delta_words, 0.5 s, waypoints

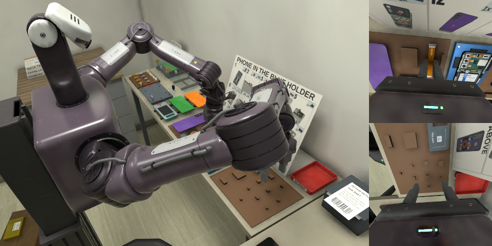R 203 635 574, 0 100 -1, 89 0 46, 61. L 54 699 879, 0 100 0, 46 0 -89, 13. Base. Camera 723, -7 58 81, 99 11 0

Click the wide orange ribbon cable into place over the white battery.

R right 0 L up 17 near 16 close 4 B500500500
